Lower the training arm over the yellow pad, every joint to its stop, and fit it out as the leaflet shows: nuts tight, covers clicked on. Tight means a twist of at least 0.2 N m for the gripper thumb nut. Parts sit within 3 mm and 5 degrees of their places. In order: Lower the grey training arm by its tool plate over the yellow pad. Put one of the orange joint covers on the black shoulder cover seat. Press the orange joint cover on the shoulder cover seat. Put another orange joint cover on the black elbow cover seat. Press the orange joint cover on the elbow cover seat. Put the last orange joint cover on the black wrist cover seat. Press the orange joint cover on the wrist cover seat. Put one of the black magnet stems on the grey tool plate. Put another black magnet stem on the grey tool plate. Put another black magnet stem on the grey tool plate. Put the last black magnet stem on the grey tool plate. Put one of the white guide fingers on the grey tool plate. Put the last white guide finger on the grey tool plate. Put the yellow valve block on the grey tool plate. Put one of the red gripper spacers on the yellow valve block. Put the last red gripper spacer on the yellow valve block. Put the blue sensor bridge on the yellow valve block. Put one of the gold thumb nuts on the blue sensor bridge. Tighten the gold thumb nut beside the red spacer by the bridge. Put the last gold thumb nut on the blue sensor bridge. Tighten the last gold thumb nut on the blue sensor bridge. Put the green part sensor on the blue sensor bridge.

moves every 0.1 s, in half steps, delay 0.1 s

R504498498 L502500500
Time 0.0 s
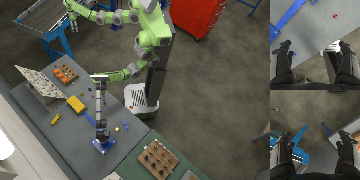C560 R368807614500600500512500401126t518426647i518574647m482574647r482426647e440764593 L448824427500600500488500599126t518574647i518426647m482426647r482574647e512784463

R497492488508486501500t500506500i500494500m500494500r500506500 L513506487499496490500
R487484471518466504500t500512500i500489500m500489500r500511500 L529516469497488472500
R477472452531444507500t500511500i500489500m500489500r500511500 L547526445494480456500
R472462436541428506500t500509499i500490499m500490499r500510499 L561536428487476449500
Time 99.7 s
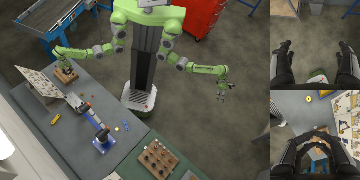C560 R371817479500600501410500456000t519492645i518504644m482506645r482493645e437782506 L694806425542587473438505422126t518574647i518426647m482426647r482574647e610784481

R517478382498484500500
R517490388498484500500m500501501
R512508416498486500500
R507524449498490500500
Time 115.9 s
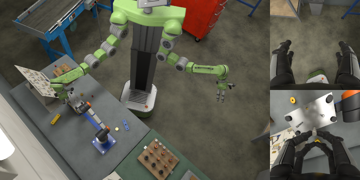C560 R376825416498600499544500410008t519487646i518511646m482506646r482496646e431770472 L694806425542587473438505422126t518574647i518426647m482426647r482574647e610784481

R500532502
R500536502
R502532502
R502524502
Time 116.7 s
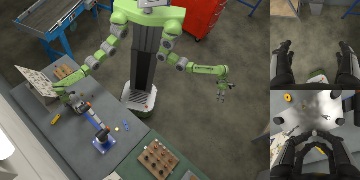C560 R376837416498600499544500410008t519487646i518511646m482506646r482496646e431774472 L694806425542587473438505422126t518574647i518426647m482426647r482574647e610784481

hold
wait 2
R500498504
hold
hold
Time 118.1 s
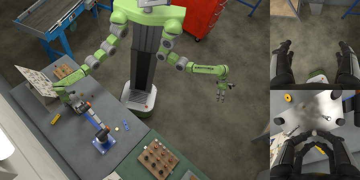C560 R377836417498600499544500410013t519484646i518513646m482509646r482494646e432774473 L694806425542587473438505422126t518574647i518426647m482426647r482574647e610783481

R500494502500498500500r500486501
R498474504500494500500t500497501
R495456509500488500500t500501500m500504500r500494500
R480456524500474500500m500502500
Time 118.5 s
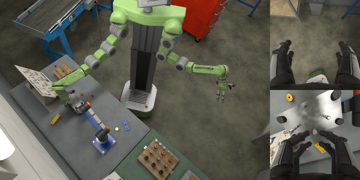C560 R376833417498600499547500412025t519478646i518520646m482519646r482481647e431773473 L694806425542587473438505422126t518574647i518426647m482426647r482574647e610783481

R464470542502460500500t500501500
R446490563502446498500
R433506579502436498500
R436514588502432500500
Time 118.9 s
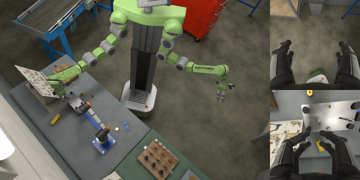C560 R367828427499600500573501432024t519480646i518520646m482520646r482480647e427769476 L694806425542587473438505422126t518574647i518426647m482426647r482574647e610783481

R451516593500434500500
R469518601500434500500
R484516608502430502500
R499516613502428502500
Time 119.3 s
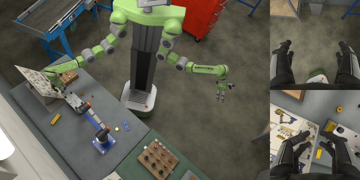C560 R357832448499600499597501476024t519480646i518520646m482520646r482480647e423771487 L694805425542587473438505422126t518574647i518426647m482426647r482574647e610783481

R511516617502428500500
R519516619502426498500
R527518616502426498500
R528524608502428500500
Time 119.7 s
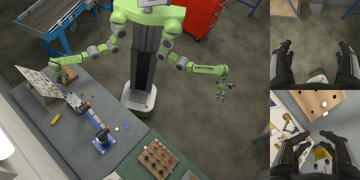C560 R360836473499600499595501531024t519480646i518520646m482520646r482480647e430778501 L694806425542587473438505422126t518574647i518426647m482426647r482574647e610783481

R527534596502434500500
R519544569502448498500
R512552539502462498500
R505550516502480500500
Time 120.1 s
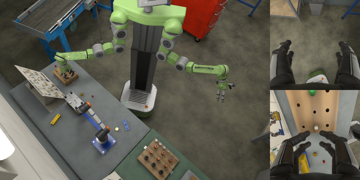C560 R364844490500600499573501568024t519480646i518520646m482520646r482480647e438784512 L694806425542587473438505422126t518574647i518426647m482426647r482574647e610783481

R501542506502494500500
R500526502
R500512500
R500504502
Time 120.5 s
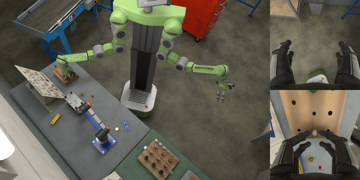C560 R365852491500600500569500572024t519480646i518520646m482520646r482480647e439787512 L694806425542587473438505422126t518574647i518426647m482426647r482574647e610783481

Re502482502
hold
hold
R502502500t500502500i500498500m500498500r500503500
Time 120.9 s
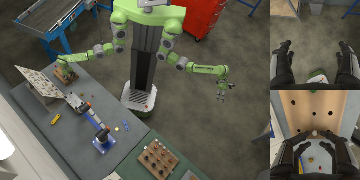C560 R365852491500600500569500572024t519480646i518520646m482520646r482480647e439786512 L694806425542587473438505422126t518574647i518426647m482426647r482574647e610783481

R502504500498500500500t500504500i500496500m500496500r500505500
Rt500504500i500496500m500496500r500505500
Rt500504500i500496500m500496500r500505500
Rt500504500i500496500m500496500r500505500
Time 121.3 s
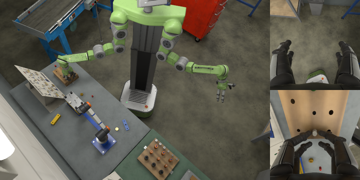C560 R365853491500600500569500572017t519484646i518517646m482517646r482484647e439787513 L694806425542587473438505422126t518574647i518426647m482426647r482574647e610783481

Rt500504500i500496500m500496500r500505500
Rt500504500i500496500m500495500r500505500
Rt500499500i500501500m500495500r500505500
Rm500495500r500505500
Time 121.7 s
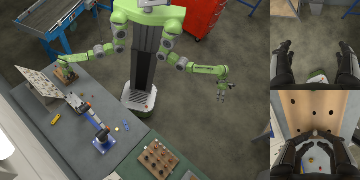C560 R365853491500600500569500572011t519487647i518514647m482512646r482490647e439787513 L694806425542587473438505422126t518574647i518426647m482426647r482574647e610783481

Rm500495500r500505500
R502492502m500495500
R502480502t500501500i500498500m500499500r500502499
R500460502t500507497i500489496m500491495r500510494
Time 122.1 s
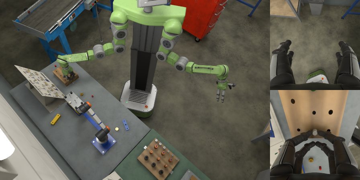C560 R365852491500600499569500572014t519485646i518515647m482508647r482494647e439786513 L694806425542587473438505422126t518574647i518426647m482426647r482574647e610783481

R500442502500498500500t500502500i500498500m500497499r500502499
R502432498500492500500t500503501i500497501m500497500
R509430489500484498500t500501502i500499502
R521434464502470498500t500504501i500496501r500502500
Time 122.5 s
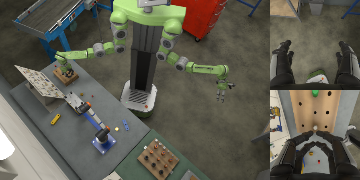C560 R365839491499600499566501575005t519489647i518511647m482507647r482494647e439782513 L694806425542587473438505422126t518574647i518426647m482426647r482574647e610783481

R534438434502456500500t500505500i500495500
R548448413500448500500t500503499i500496498m500494498r500505498
R555456402500444498500t500509496i500487494m500485493r500515493
R558462396500442498500t500514493i500479489m500477488r500523488
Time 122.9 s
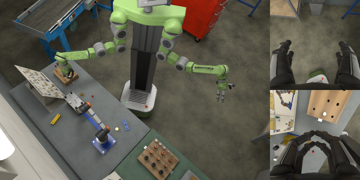C560 R373827475499600500538500593000t519493647i518507646m482506647r482494647e443776508 L694806425542587473438505422126t518574647i518426647m482426647r482574647e610783481

R556462394500440498500t500516492i500477488m500475486r500525486e514486458
R556464396500440498500i500478488
R556464396498442498500i500479488
R555470400498444500500
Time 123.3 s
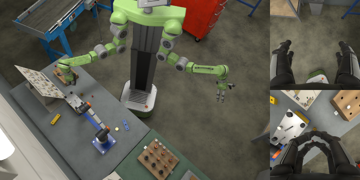C560 R386819452500600501494499600000t519495646i518505646m482505647r482495647e446771499 L694806425542587473438505422126t518574647i518426647m482426647r482574647e610784481

R551484407498448500500
R538504432498458498500e505506463 Le500498500
R524520460498472498500
R510522483498486500500
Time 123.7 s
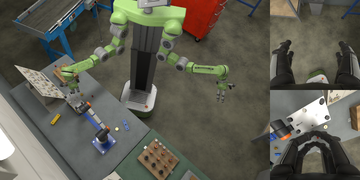C560 R395817435500600500462500592000t519495646i518505646m482505647r482495647e448768489 L694806425542587473438505422126t518574647i518426647m482426647r482574647e610784481

R500514498498494500500
hold
hold
R500500502
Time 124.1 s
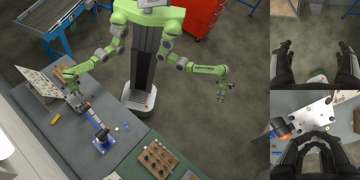C560 R396820433500600500455500589000t519495646i518505646m482505647r482495647e448771488 L694806425542587473438505422126t518574647i518426647m482426647r482574647e610783481

hold
hold
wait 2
R498500504
hold
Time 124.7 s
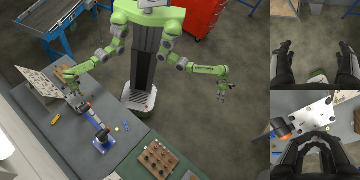C560 R396820433500600500456500590000t519495646i518505646m482505647r482495647e448771488 L694806425542587473438505422126t518574647i518426647m482426647r482574647e610783481

hold
hold
R500474502t500512493i500482490m500479488r500521488
R497454506t500501497i500495496m500493495r500507495
R490458523t500489500i500510500m500509499r500491499
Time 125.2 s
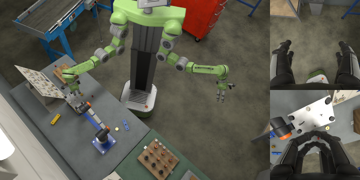C560 R396820433500600500456500590000t519495646i518505646m482505647r482495647e448770488 L694806425542587473438505422126t518574647i518426647m482426647r482574647e610784481

R480478544t500486501i500516501m500515500r500485500
R467502571
R457524593
R452540603
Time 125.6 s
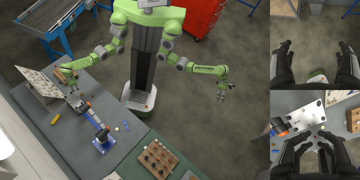C560 R392813442500600499456501590020t519481647i518517646m482517646r482483646e448767493 L694806425542587473438505422126t518574647i518426647m482426647r482574647e610784481

R450546605i500501500
R450548605
R450548603
R450548603
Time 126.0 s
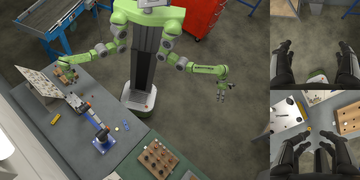C560 R381823464500600499456501590025t519480647i518521647m482520647r482480647e446772503 L694806425542587473438505422126t518574647i518426647m482426647r482574647e610783481

R452550603
R453554601
R457558595
R466564569
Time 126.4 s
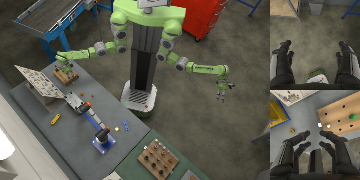C560 R371834486501600499456501590025t519480647i518521646m482520647r482480647e443777511 L694806425542587473438505422126t518574647i518426647m482426647r482574647e610783481

R480564542
R492558519
R499546506
R500530500
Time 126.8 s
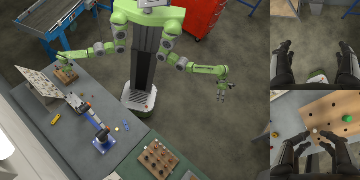C560 R365848497501600499456501590025t519480647i518521646m482520647r482480647e440783515 L694806425542587473438505422126t518574647i518426647m482426647r482574647e610783481

R500514500
hold
hold
hold
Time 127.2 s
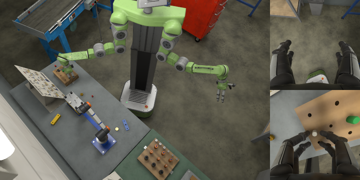C560 R365852496500600500456500590025t519480647i518521646m482520647r482480647e440785515 L694806425542587473438505422126t518574647i518426647m482426647r482574647e610783481

R502502502t500505500i500495500m500495500r500505500
R504502502502500502500
Rt500505500i500495500m500495500r500505500
Rt500505500i500495500m500495500r500505500
R500500502t500505500i500495500m500495500r500505500
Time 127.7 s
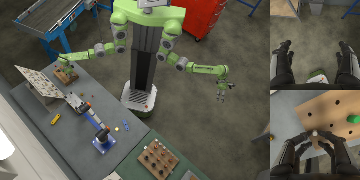C560 R366853496499600501456499590015t519485647i518516647m482516647r482484647e441785515 L694806425542587473438505422126t518574647i518426647m482426647r482574647e610784481

Rt500505500i500495500m500495500r500505500
Rt500500499i500500499m500495500r500506500
R500500502i500500499m500495500r500506500
Rm500495500r500506500
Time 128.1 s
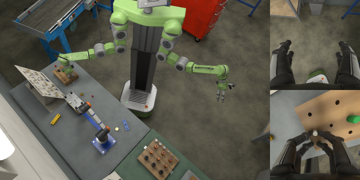C560 R366853496499600501456499590010t519488647i518514647m482511647r482489647e441785515 L694806425542587473438505422126t518574647i518426647m482426647r482574647e610783481

R500498502t500504499i500495499m500496498r500504498
R500490502t500510497i500486495m500489494r500511494
R500478502t500515494i500479491m500481489r500519489
R500458502t500516492i500477489m500480488r500520488
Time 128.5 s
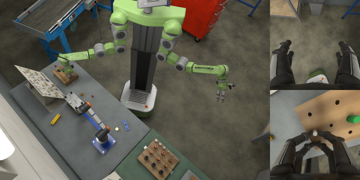C560 R366852496499600501456499590009t519488646i518514646m482506646r482494646e441785515 L694806425542587473438505422126t518574647i518426647m482426647r482574647e610784481

R502440502i500477489m500480489r500520489
R504430496
R509430487500498498500
R520434458500494498500
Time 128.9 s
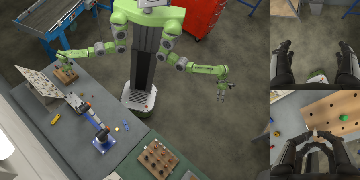C560 R366841496499600501456499590008t519489646i518513646m482505645r482495645e441780514 L694806425542587473438505422126t518574647i518426647m482426647r482574647e610784481

R535440426500490498500
R547450405500488498500
R550458395500488500500
R552462391500488500500
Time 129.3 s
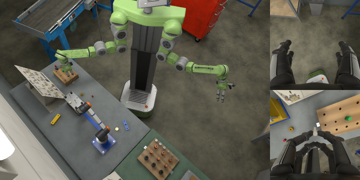C560 R373828482500600500450499586008t519489646i518513646m482505645r482495645e444775510 L694806425542587473438505422126t518574647i518426647m482426647r482574647e610784481

R554464390498486498500
R554464392498486498500
R552466393500488498500
R550472393500490498500
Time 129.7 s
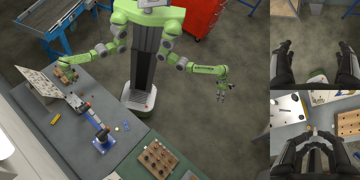C560 R384820458499600501441499581008t519489646i518513646m482505645r482495645e447771500 L694806425542587473438505422126t518574647i518426647m482426647r482574647e610784481

R549484399498488498500
R537504426498490500500
R522522456498494500500
R510522481
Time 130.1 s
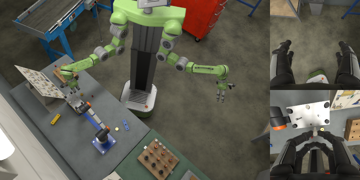C560 R393816438500600501436499576008t519489646i518513646m482505645r482495645e448768490 L694806425542587473438505422126t518574647i518426647m482426647r482574647e610784481

R502512498
R498506504
hold
hold
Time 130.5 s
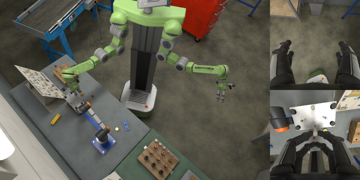C560 R396820434500600500434500575008t519489646i518513646m482505645r482495645e448770489 L694806425542587473438505422126t518574647i518426647m482426647r482574647e610784481

hold
R500510502502500502500
R502522502
R502526502502500502500
